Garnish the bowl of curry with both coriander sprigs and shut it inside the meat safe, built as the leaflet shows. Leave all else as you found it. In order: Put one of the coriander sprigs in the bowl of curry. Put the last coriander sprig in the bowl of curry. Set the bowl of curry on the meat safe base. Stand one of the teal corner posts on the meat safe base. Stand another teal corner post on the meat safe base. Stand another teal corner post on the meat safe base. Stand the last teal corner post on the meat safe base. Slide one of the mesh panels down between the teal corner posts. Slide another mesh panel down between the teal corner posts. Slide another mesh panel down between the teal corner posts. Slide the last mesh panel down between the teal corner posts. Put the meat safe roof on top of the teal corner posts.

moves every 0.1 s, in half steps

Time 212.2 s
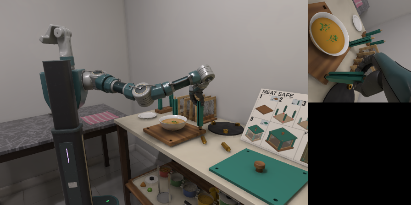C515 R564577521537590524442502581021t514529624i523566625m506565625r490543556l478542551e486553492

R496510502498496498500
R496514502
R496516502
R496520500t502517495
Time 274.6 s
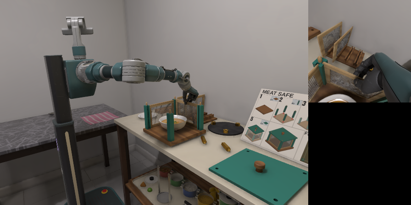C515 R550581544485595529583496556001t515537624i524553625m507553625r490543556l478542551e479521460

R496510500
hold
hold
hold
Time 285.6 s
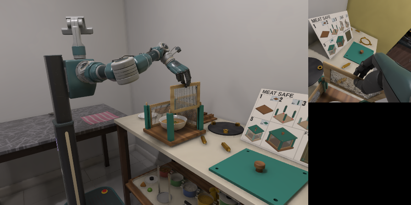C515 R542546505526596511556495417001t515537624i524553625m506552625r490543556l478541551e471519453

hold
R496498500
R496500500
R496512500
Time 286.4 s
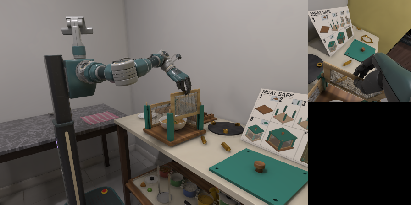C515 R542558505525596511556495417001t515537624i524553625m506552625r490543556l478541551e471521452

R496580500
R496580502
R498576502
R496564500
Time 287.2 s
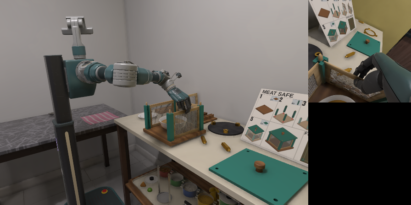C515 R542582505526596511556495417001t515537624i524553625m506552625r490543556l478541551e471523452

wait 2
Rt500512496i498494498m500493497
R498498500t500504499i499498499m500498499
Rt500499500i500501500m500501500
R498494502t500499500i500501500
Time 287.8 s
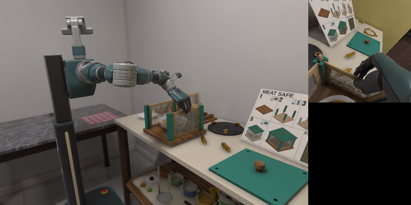C515 R542582505526596511556495417003t515535624i524553625m506553625r490543556l478541551e471523452

R496480502t500498500i500502500m500502500
R497462506t500498500i500503500m500502500
R500448528t500495500i501507500m500507500r500499501l500499501
R507442554t500492500i500511500m500511500r500497503l501497503
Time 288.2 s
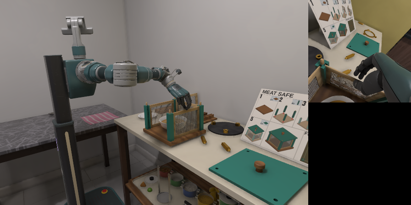C515 R542575507526596511556495417009t515533624i524557625m506556625r490542556l478541551e472522453

R513454581t500495500m500510500r500498506l500498505
R515470601502500500500r500499504
R516484609r500500503l500500502
R516488609502500500500r500500502l500501503e558462589
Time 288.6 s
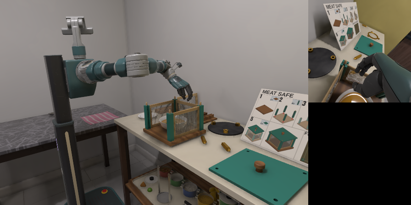C515 R546568526526596512556495417024t515527624i524566625m506566625r490540561l478539556e485515467

R514490609r500500502
R514492609502500500500r500500502
R516496609504500502500r500500502l501500502
R516498609r500500502
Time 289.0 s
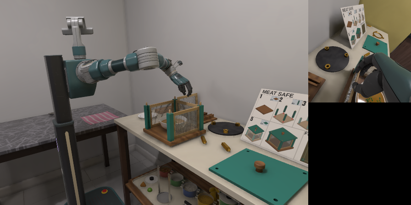C515 R550567549525596513556497417024t515527624i524566625m506566625r490540564l478540558e495509488

R516500609r500500502e527490602
R515504607l500499501e521494607
R515506607502500498500r500500501e515502605
R516508609504500500500e509510606
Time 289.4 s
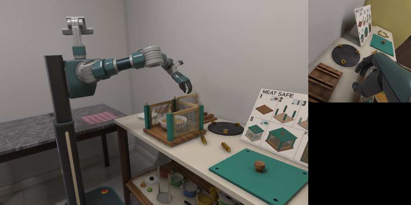C515 R554568572525596514555497417024t515527624i524566625m506566625r490540566l478539560e500508510

R515510607e504516610
R515514607e494516611
R515516607502498498500
R515520605504500498500
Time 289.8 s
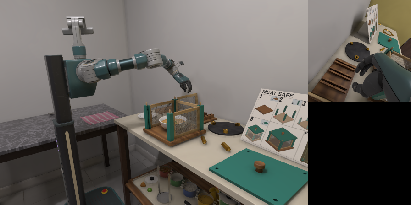C515 R558571595525596515556499417024t515527624i524566625m506566625r490540566l478539560e499511534

R515522597
R512520587
R508516566
R504510542
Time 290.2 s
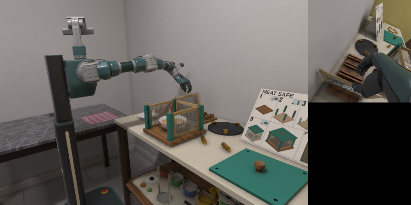C515 R561576614525596516555500417024t515527624i524566625m506566625r490540566l478539560e492519556

R502504518502500500500
hold
hold
hold
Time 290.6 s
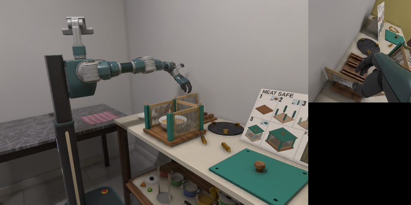C515 R562577616524595517555501417024t515527624i524566625m506566625r490540566l478539560e490520559

R496506498500500498500
R496518498
R496530498
R498534498
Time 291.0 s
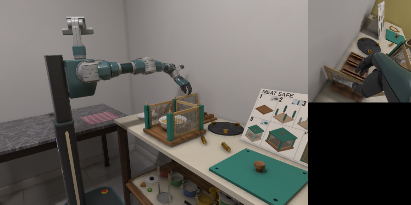C515 R562580616525595517555500417024t515527624i524566625m506566625r490540566l478539560e491522559

R496530498
R496522498
hold
R496502500
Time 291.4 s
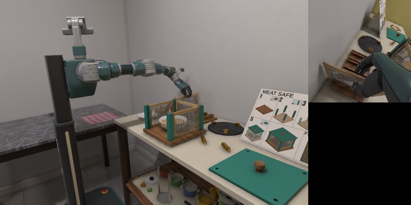C515 R562585616525595517555500417024t515527624i524566625m506566625r490540566l478539560e490525560

hold
hold
Rt500502500i500498500m500497500
Rt500505500i500496500m500495500
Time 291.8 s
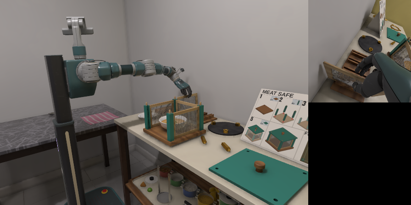C515 R562585616525595517555500417022t515528624i524565625m506565625r490540566l478539560e490525560

hold
Rt500504500i500496500m500495500
Rt500504500i500496500m500495500
Rt500504500i500496500m501495500
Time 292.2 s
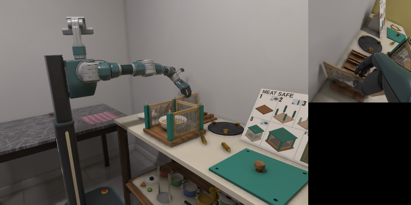C515 R562585616525595517555500417011t515534624i524560625m506559625r490540566l478539560e490525560

Rt500504500i500496500m501495500
Rt500504500i500496500m500495500
Rt500504500i500496500m500494500
Rt500499500i500495500m500499499
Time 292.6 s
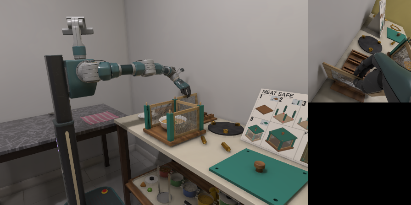C515 R562585616525595517555500417004t515536625i524555625m507554627r490540566l478539560e490525560

Ri500495500m500500499
Rt500503499i500498500m499497499
Rt501511497i499499499m499494498r500500499l501500499
Rt502518495i498497498m499491497r500500497l501500497
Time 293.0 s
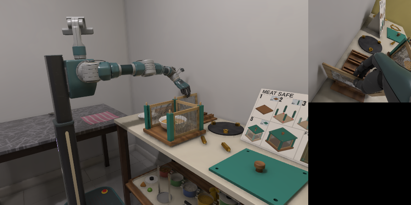C515 R562585616525595517555500417003t515536625i524554625m506554626r490540565l479539560e490525560

R496496498t502520493i498494497m499490495
R496482498i498493497r500500497l501500497
R496462498r500500497l501501497
R494438499m500489494e500464500
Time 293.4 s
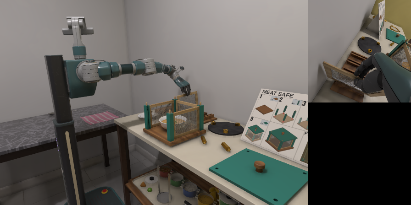C515 R562581616525595517555500417001t515538624i523553625m505554626r490540561l479539556e491523559

R492418495500498500500r500500497l500500498
R486406479500492498500r500500497l500500498
R479402464500484498500
R474400452500482500500t501516494r500501498l500501498
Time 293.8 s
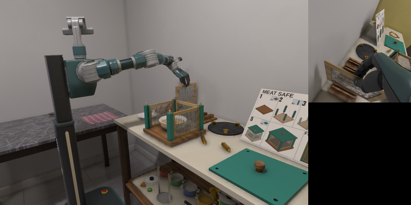C515 R559561611525595519562499421001t515538624i523554625m507553626r490540558l479540553e494511549

R470400452500480500500e515436420
R470400456500480500500e505438425
R470402456498480500500r499501499l500501499e500446428
R470404452500480500500e497454424
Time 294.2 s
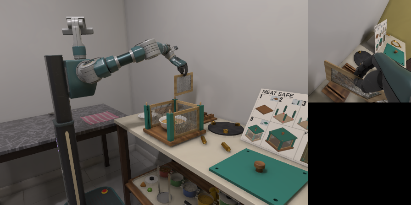C515 R554541601522595522572499431001t515538624i523554625m507553626r490541557l478541552e496498532

R467410447500478500500
R460428433500472498500t500516494r500501499l500501499
R455450422500466498500
R450472414500464498500
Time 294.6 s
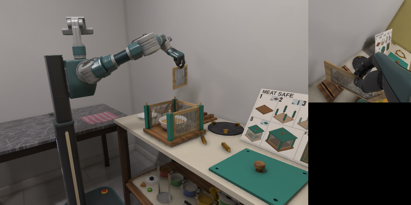C515 R546527587518595527585498448001t515538624i523554625m507553626r490542556l478542551e495492510

R450484414498462500500e481514373
R448492414498462500500e473522376
R448494414500462500500
R448496414500462498500
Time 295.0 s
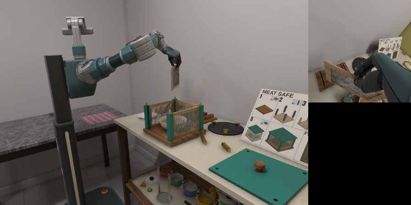C515 R535526568511595530596498473001t515538624i523554625m507553626r490542556l478542551e490497484

R450496414500462498500
R448498414498462498500
R448500412498462500500
R448502414500462500500
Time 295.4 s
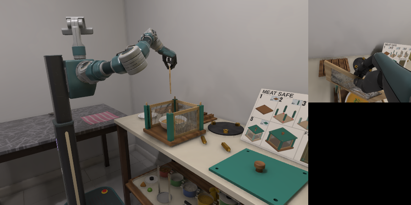C515 R524526550503595532600497501001t515538624i523554625m507553626r490542556l478542551e479510462

R450504414500462500500
R450506414500462498500
R450508414498462498500
R448512414498462498500e426578452
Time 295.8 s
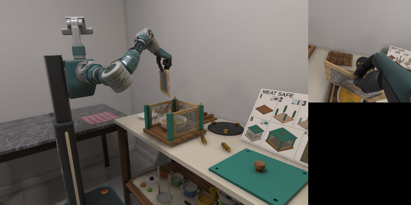C515 R514528531495595531596496528001t515538624i523554625m507553626r490542556l478542551e464525447

R450514414500462500500e429576464
R453516420500464500500e435572474
R457516427498468498500e444560483
R470518450498478498500e459544490
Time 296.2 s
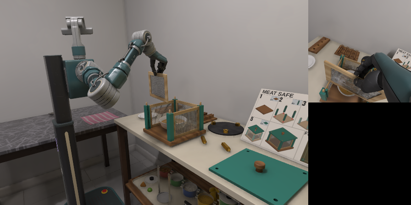C515 R504531515489595530586494550001t515538624i523554625m507553626r490542556l478542551e451539441

R484518475500488500500e471528494
R493514493498494502500
Rt499516494i499493497m498488494r500501500
R498500500
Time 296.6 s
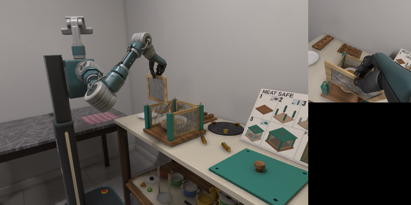C515 R503533513487595529584495554001t515538624i524554625m505553626r490542556l478542551e447543440

hold
R498500502
R498508502500496500500
R498516502498490500500
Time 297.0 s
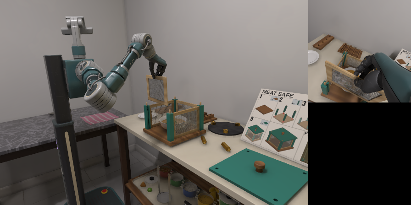C515 R503535513486595528583496555001t514538624i524554625m504552626r490543556l478542551e447543440

R498524502496490502500
R498530502496490502500
R498530502
R498526502
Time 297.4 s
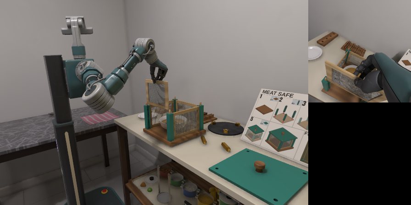C515 R503541513483595526580498560001t514538624i524554625m504552626r490543556l478542551e445544440

R498516502
hold
hold
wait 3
R500500502
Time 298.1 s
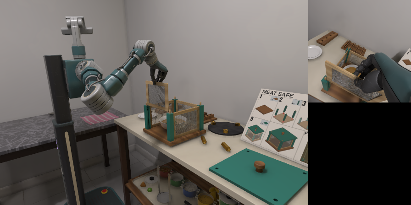C515 R503542513483595526580498560001t514538624i524554625m504552626r490543556l478542551e444544440

hold
Rt499516494
hold
hold
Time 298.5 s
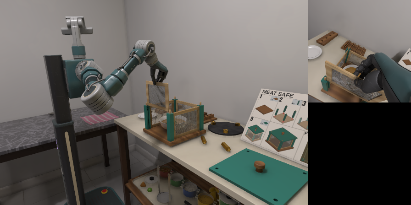C515 R503542513483595526580498560001t514537624i524554625m504552626r490543556l478542551e444544439

R496498502502498500500
R496500502504494498500
R496506500504496498500e492518501
R496512500502498500500
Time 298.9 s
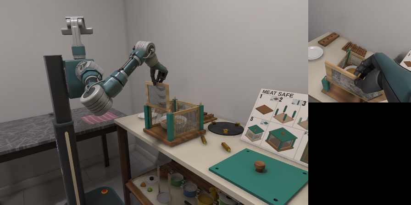C515 R503543513484595527578496562001t514537624i524554625m504552626r490543556l478542551e443546440

R498514500
R498514502
hold
Rm501488493
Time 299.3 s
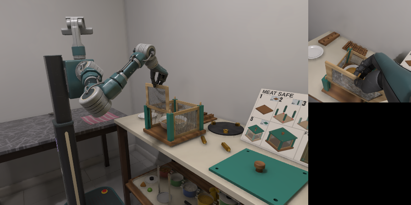C515 R503546513483595527578496562001t514537624i524554625m504552626r490543556l478542551e442547439

hold
hold
hold
hold
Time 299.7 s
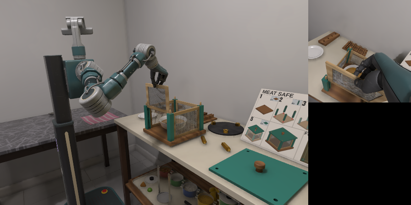C515 R503546513483595527578496562001t513537624i524554625m502552625r490543556l478542551e442547439

R498514502
R498530502
R498550500
R498564500e466528499
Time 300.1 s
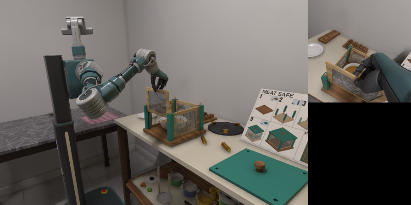C515 R503554513483595527578496562001t513537624i524554625m502552625r490543556l478542551e439549439

R498576500e464528501
R500580502i498492497m503488493e462526499
R498580502e466522501
R498576502e468520501
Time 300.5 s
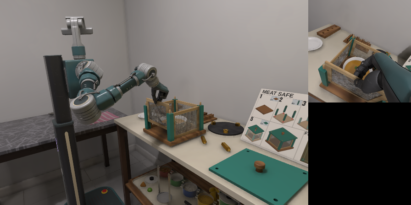C515 R503570513483595528578496562001t513536624i523553625m508552625r490543556l478542551e432554439

R498564502m498491495e474516502
R500552500m497492496
R500536500
R498524502
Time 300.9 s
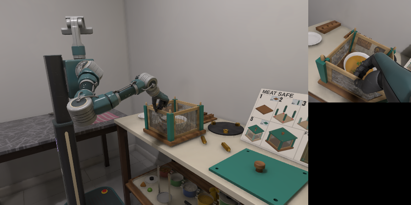C515 R503580513483595528578496562001t513537624i523553625m507552625r490543556l478542551e428556439

Rt501517494m498491494
hold
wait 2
Rt501509498i499497499m500495498
R500500500t500499500i500499500m501500500
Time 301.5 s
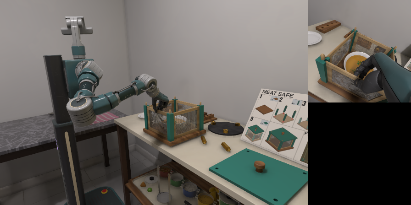C515 R503581513483595528578496562002t513536625i523554625m506552625r490543556l478542551e427556439

R500498500i500501500m500501500
R498496502t500499500i500502500m500502500
R498486502t500499500i500503500m500502500
R498474502t500498500i500503500m500503500
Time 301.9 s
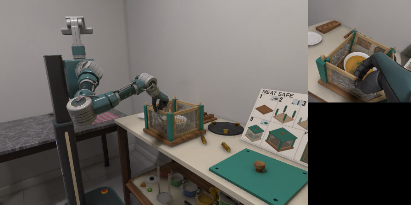C515 R503579513483595528578496562006t513534625i523556625m506555625r490543556l478542551e427556439

R498458502t501492499i500508500m500510500r500499502l501498502e512500501
R498444502i500509500m500511500r500498506l500499502
R498438502t501495500r500499505l501498506
R498442502t501498500r500499503
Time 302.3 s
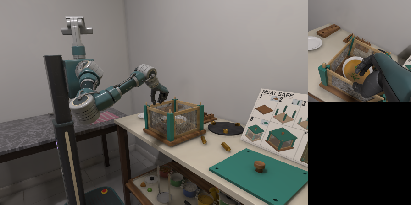C515 R503568513483595528578496562023t514527624i523565625m506565625r490541561l479540555e431554439

R498456502i500502500r500500502l500499503
R498470502r500500502l500500502e514498503
R498484502r500500502l500500502
Rr500500502
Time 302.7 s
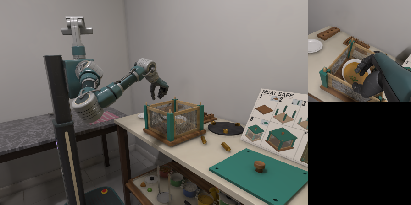C515 R503562513483595528578496562024t515527624i523566625m506566625r490541563l478539558e434553439

Rr500500502
Rr500500502l500500501
hold
Rr500499501
B500498501
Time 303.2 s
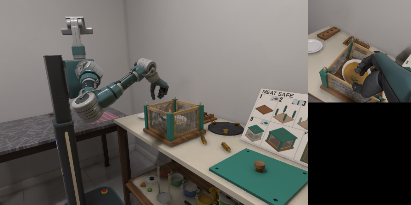C515 R503563513483595527578496562024t515527624i523566625m506566625r490541566l478539559e434552439

B498493505
B496485509
B495477514
B493470518
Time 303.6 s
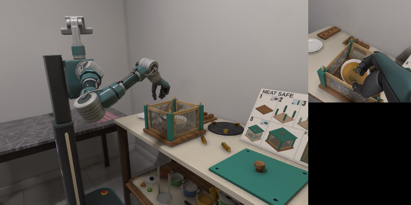C515 R505562511483595527577496564024t515527624i523566625m506566625r490540566l478539559e438553435

B492464522
B491459525
B490455527
B489452529
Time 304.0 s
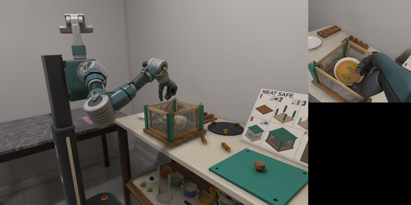C515 R514563504481595526572496569024t515527624i523566625m506566625r490540566l478539559e452553424

B489451530
B490451530
B490453529
B491456527
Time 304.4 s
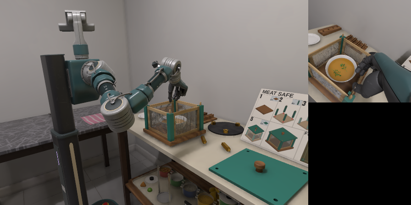C515 R525563496479595524566496575024t515527624i523566625m506566625r490540566l478539559e471552411

B491460525
B492464522
B493470519
B495477514
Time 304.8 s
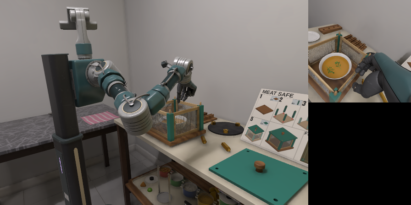C515 R534563491477595523560496580024t515527624i523566625m506566625r490540566l478539559e485552402

B496485509
B498493504
hold
hold
